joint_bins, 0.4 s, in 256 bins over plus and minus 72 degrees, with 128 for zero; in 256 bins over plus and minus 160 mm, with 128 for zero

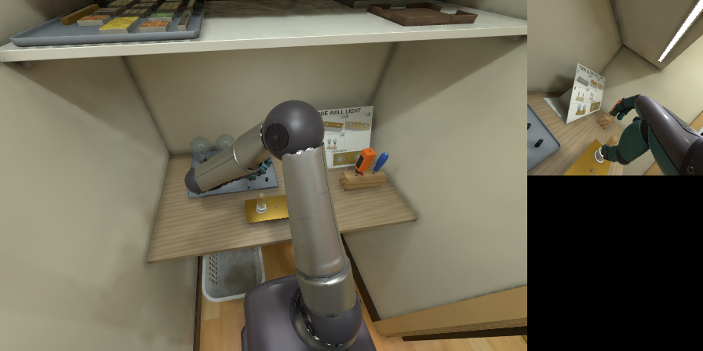R joints -14 39 31 102 99 -102 -38, 508 79 1080, 24 -55 -80, 32 -73 60, 56, tips 15 11 124, 24 82 125, 6 82 125, -10 40 66, -22 39 59. Torso joints 730. Base. Camera 20 142 1613, 65 -10 -75, -15 -99 0

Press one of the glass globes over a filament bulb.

128 128 128 128 128 128 128 150 128 128 128 128 128 128 128 128 128 128 128 128 128 128 128 128 107 213 128
